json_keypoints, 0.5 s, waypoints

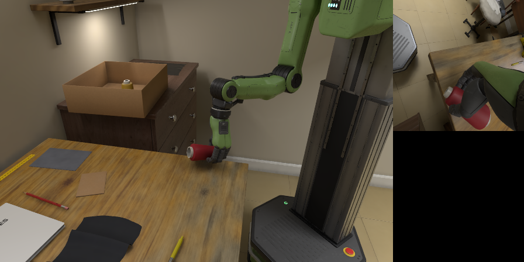R 469 -128 804, 9 -49 -87, 23 86 -46, 39, tips 16 20 124, 21 73 125, 4 73 125, -12 74 122. Camera 945 513 1322, -47 -74 -48, -84 53 0
{"arm": {"points": [458.0, -68.9, 907.9, 462.0, -152.9, 817.5, 475.6, -102.8, 790.5], "thumb": [15.6, 19.6, 124.3], "index": [20.6, 72.9, 125.1], "middle": [4.1, 73.4, 125.2], "ring": [-12.4, 73.8, 121.7]}}

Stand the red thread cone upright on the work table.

{"arm": {"points": [472.1, -76.8, 926.9, 466.6, -142.0, 823.9, 494.1, -110.4, 811.7], "thumb": [15.1, 47.6, 116.3], "index": [20.8, 57.3, 121.0], "middle": [3.9, 65.0, 122.9], "ring": [-12.6, 69.2, 120.9]}}
